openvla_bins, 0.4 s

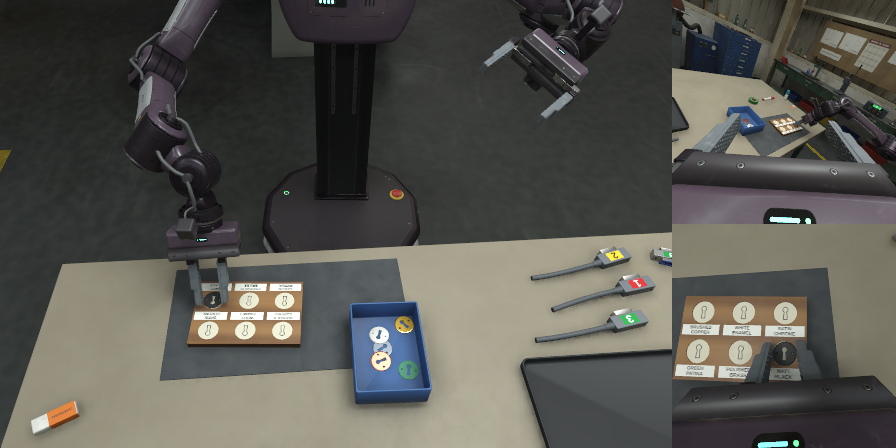R -207 120 875, 5 96 29, -99 7 -8, 31. L 285 -212 833, -72 56 -41, -67 -72 19, 110. Camera 1529, 1 -66 -75

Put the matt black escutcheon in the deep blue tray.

148 117 108 128 129 126 1 127 128 128 128 128 128 255
